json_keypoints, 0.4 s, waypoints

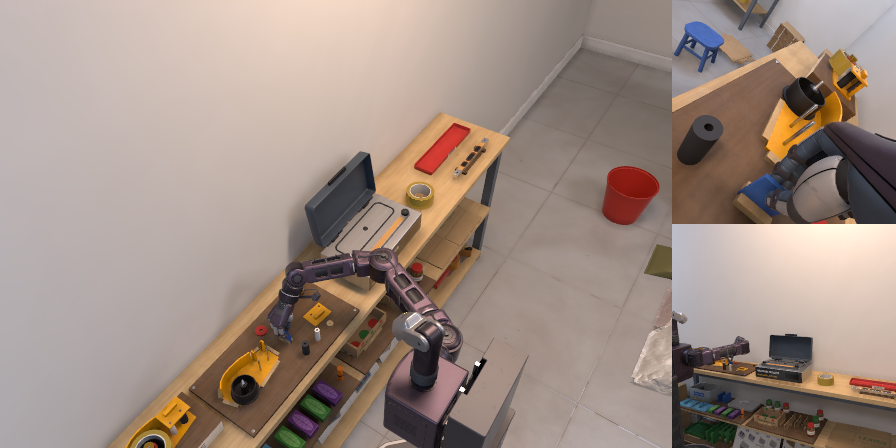R 536 -37 838, 0 0 -100, 1 100 0, 0, tips 13 34 104, 20 45 105, 7 45 105, -9 34 54, -18 33 49. Base. Camera -229 707 2390, 41 -56 -72, -82 -57 -3
{"arm": {"points": [536.1, -36.6, 957.8, 535.8, -46.8, 837.8, 536.0, -26.8, 837.7], "thumb": [12.8, 34.3, 104.0], "index": [19.9, 45.0, 104.8], "middle": [7.1, 44.8, 105.1], "ring": [-8.6, 33.5, 53.9], "little": [-18.0, 32.8, 48.6]}, "base": [0.0, 0.0, 0.000]}

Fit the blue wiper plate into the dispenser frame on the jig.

{"arm": {"points": [536.5, -36.7, 981.4, 536.2, -46.9, 861.4, 536.4, -26.9, 861.4], "thumb": [19.6, 74.2, 75.2], "index": [15.0, 25.0, 93.1], "middle": [2.8, 22.9, 90.1], "ring": [-8.6, 33.4, 50.6], "little": [-17.5, 32.7, 45.6]}, "base": [0.1, 0.0, 0.000]}
